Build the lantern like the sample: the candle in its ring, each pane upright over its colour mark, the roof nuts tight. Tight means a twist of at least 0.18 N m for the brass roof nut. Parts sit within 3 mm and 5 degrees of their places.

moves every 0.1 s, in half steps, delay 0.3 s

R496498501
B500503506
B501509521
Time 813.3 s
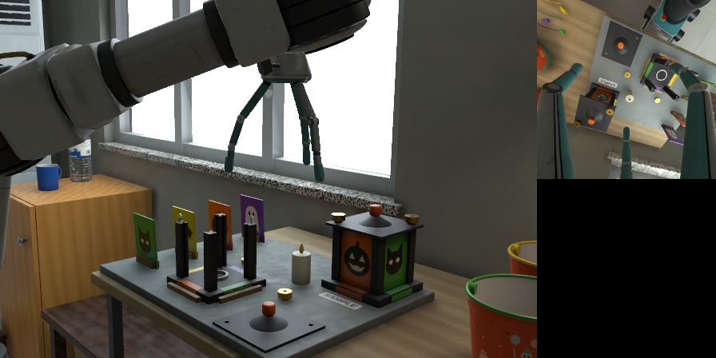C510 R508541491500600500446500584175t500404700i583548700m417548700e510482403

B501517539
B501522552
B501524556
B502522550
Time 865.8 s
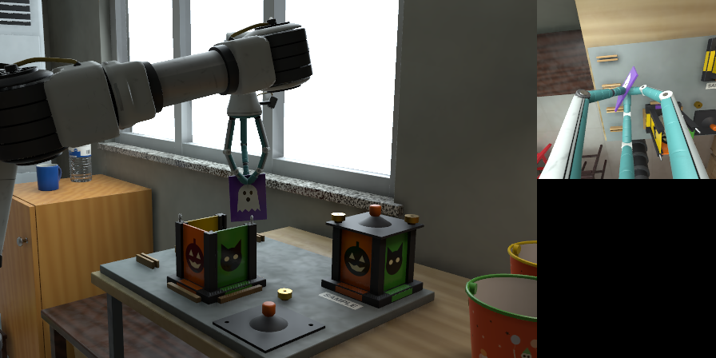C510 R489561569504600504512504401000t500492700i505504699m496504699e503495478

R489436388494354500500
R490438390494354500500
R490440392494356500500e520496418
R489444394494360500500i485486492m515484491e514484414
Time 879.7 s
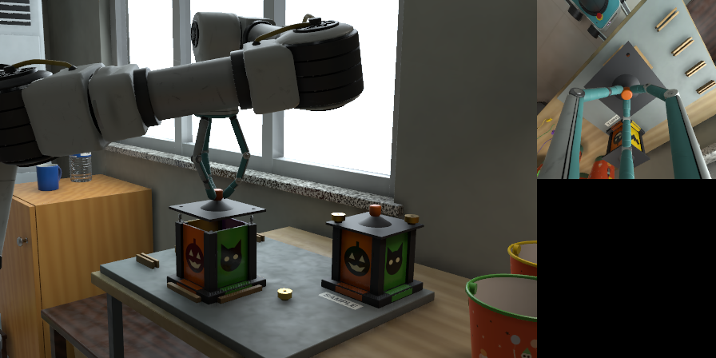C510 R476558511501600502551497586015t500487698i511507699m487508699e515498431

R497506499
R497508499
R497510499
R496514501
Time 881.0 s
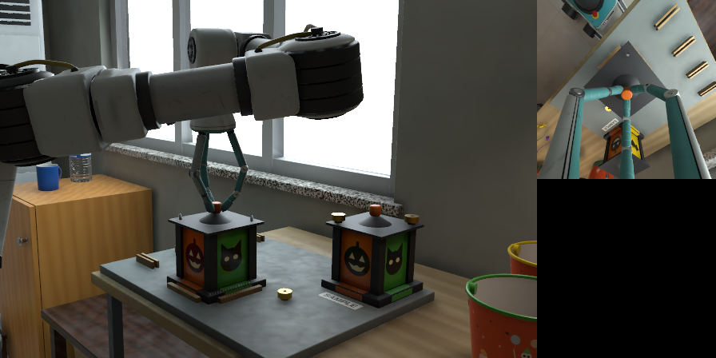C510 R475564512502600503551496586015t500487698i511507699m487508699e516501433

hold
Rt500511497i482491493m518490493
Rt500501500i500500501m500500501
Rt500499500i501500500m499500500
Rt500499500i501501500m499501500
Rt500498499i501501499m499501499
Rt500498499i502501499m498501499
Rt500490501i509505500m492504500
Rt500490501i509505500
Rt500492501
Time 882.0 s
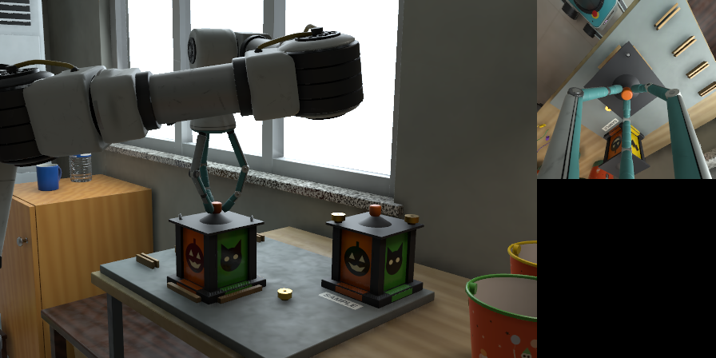C510 R476564512502600503551496586021t500484698i514509699m485509699e516501433

Ri503501500
R496490501m499501500
R496478501
R499460504500504500500
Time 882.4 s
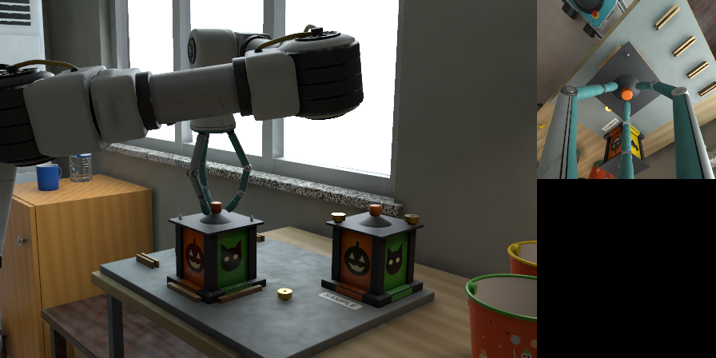C510 R475564512502600503551496586040t500474699i522514699m478513699e516501432

R504444511500512500500
R512442532499532503500e494470521
R525450559499558503500e493470538
R540470586497586503500e491474557
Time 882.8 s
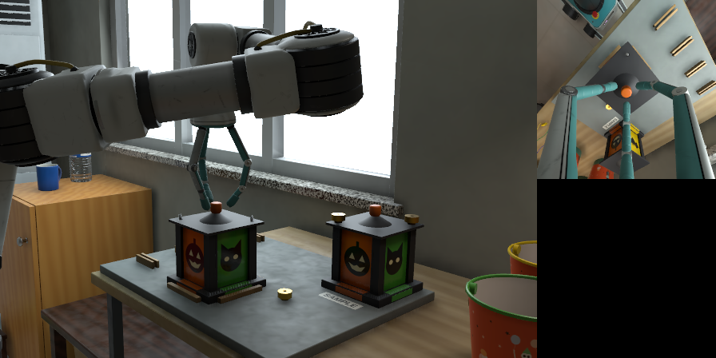C510 R476561512502600503552496585041t500473699i523514699m477514699e515500433

R552494609497610503500e490484579
R556526616499616503500e490500581
R551564607498608501500e492516574
R540606584500588500500
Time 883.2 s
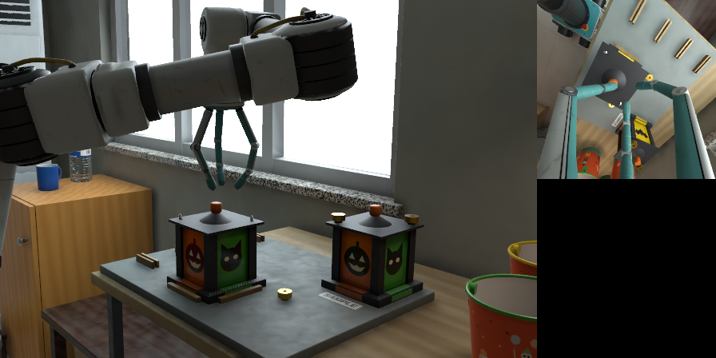C510 R480554521501600502577499564041t500473699i523514699m477514699e514496439

R530642560500564500500
R519660538502540499500
R508656518
R501632508
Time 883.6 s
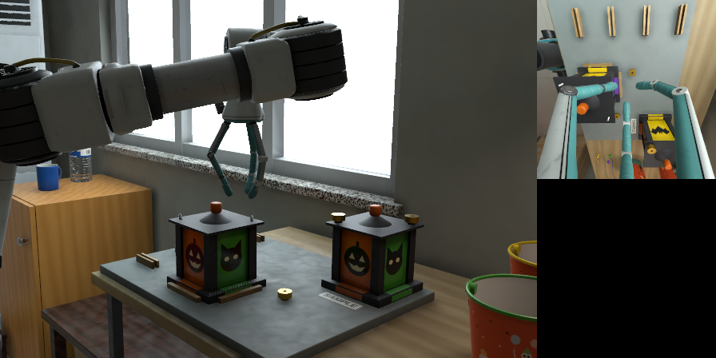C510 R488564538500600499599500513041t500473699i523514699m477514699e513497452

R496596501
R496560501
hold
R497512499
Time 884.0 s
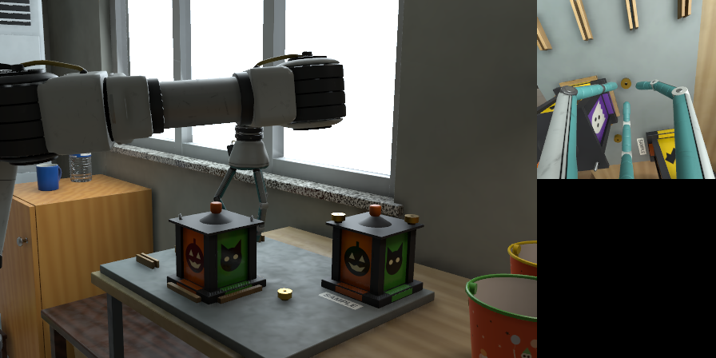C510 R490588541499600500600501500041t500473699i523514699m477514699e514508456

hold
R497500499
hold
hold
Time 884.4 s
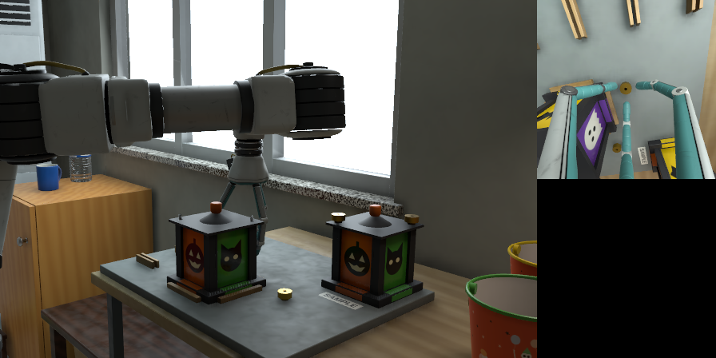C510 R490594541500600500600500500041t500473699i523514699m477514699e514512456

R496508499
R496520499
R496532499
R496534499
R497524499500502500500
hold
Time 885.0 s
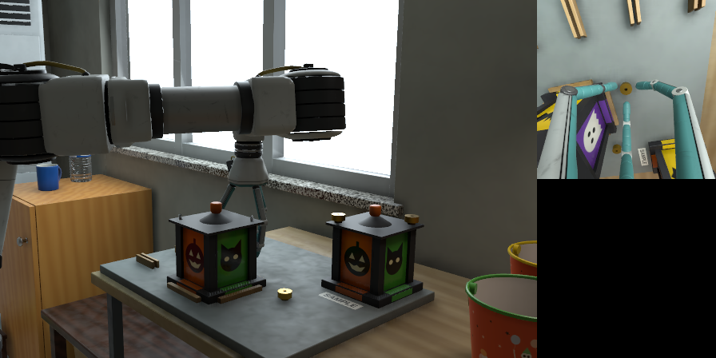C510 R490595541500600500600500501041t500473699i523514699m477514699e514513456

R497504499
hold
hold
hold
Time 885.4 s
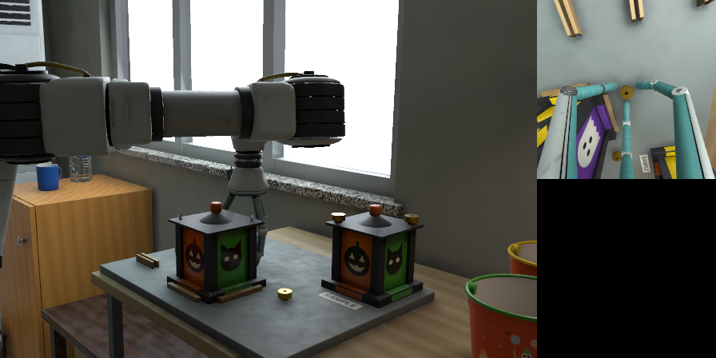C510 R490600541500600500600500500041t500473699i523514699m477514699e514515456

Rt500501500i498499500m502499500
Rt500507500i493496500m507496500
Rt500502501i499499500m501499500
Rt500504499i494497498m506496498
Rt500501500i499499500m501499500
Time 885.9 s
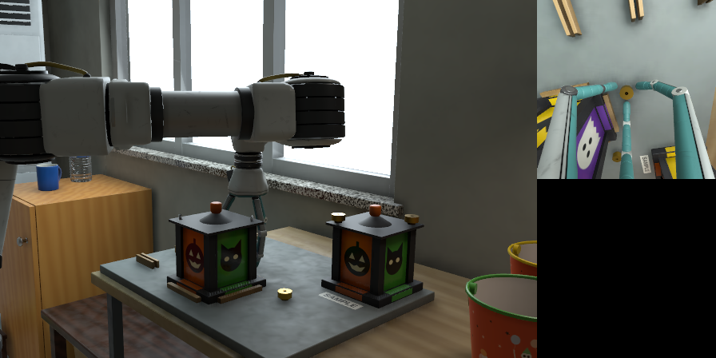C510 R490600541500600500600500500039t500474699i522513699m478513699e514515456

Rt500504501i497498501m503498501
Rt500502501i498499501m502499501
Rt500504500i497498500m503498500
Rt500505498i495497498m505497498
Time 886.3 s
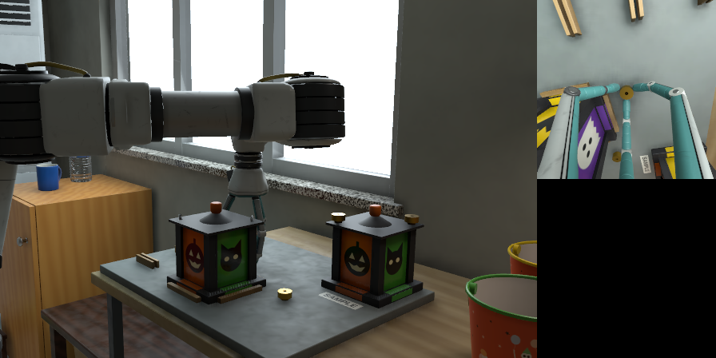C510 R490600541500600500600500500028t500479699i518510699m483510699e514515456

Rt500509497i489493496m511493496
Rt500513495i483490493m517490493
Ri483490494
R498494501
R498484501t500511497e500488500
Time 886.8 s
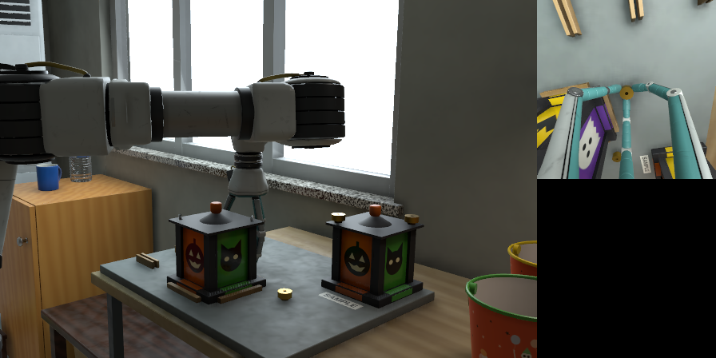C510 R490600541500600500600500500022t500483699i515509699m485509699e514515456

R498464501i483490493m516492494
R496430501
R496394499
R497356497499496498500
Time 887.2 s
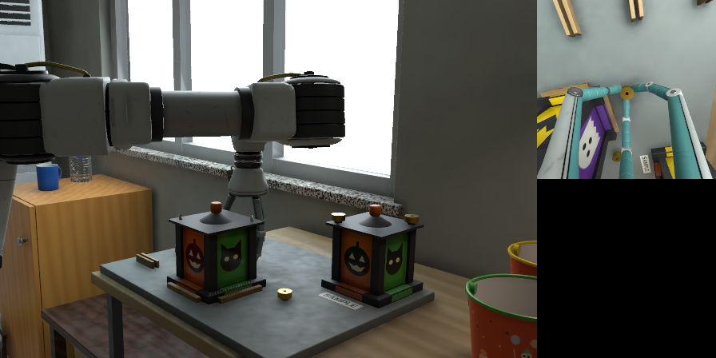C510 R490600541500600500600500500020t500484698i515509699m486508698e514515456

R498332492499488498500
R500328479498470501500
R503338463498448501500e496434468
R508374441498418501500e502454447
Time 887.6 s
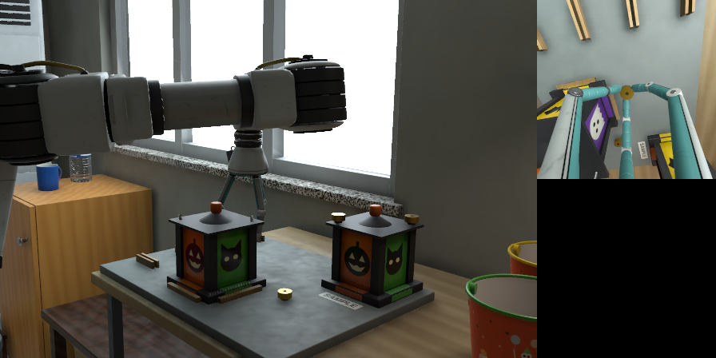C510 R490589541500600501600500500020t500484698i515509699m486508698e514508455

R512412420500390500500e508478426
R514458405500368500500e512502408
R516490398500358500500
R514510405497364499500
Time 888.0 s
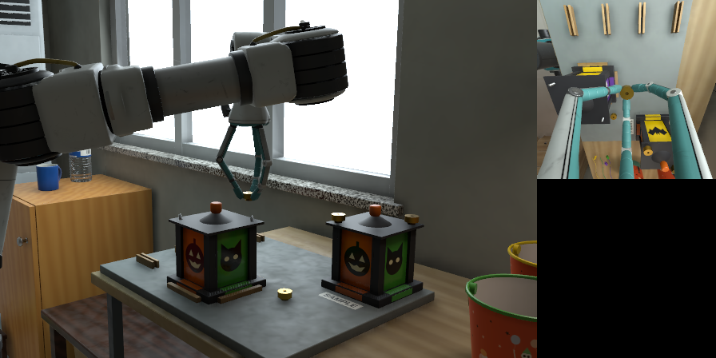C510 R491561536500600500597500524020t500484698i515509699m486508698e513497451

R511516417497378499500
R507516437497406499500
R504514455498432501500
R502518472498460501500
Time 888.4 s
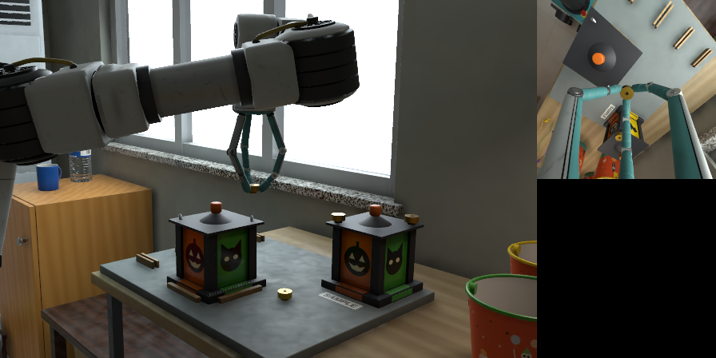C510 R494557521500600501557499582020t500484698i515509699m486508698e515498436

R500518487m517493494
R497514497
hold
hold
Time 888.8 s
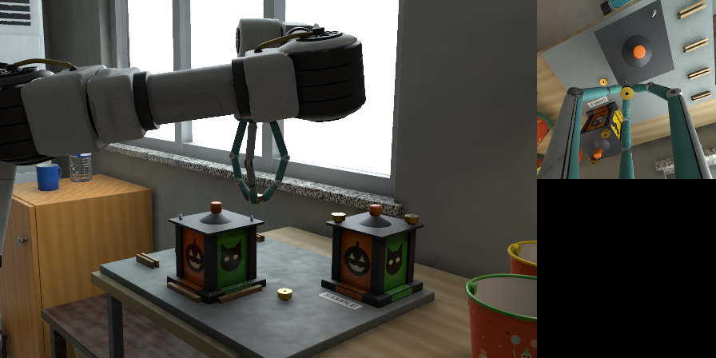C510 R495560512500600500517500599020t500484698i515509699m486508698e516502428

hold
hold
hold
hold
